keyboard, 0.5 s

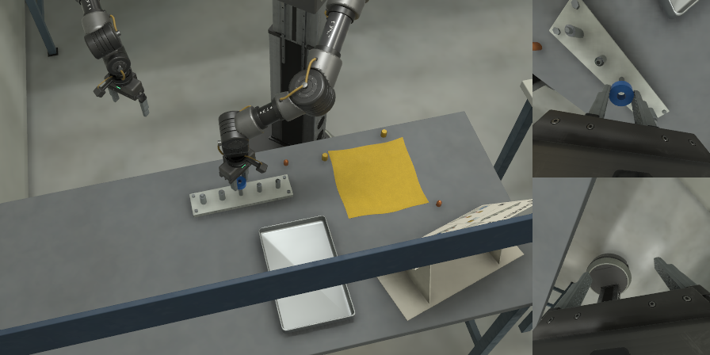R -469 1518 1276, 0 100 0, -86 0 51, 110. L -122 1603 1035, 0 100 0, -66 0 -75, 38. Base. Camera 1690, -2 84 55, 100 3 0

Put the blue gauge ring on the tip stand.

L> f6 x10
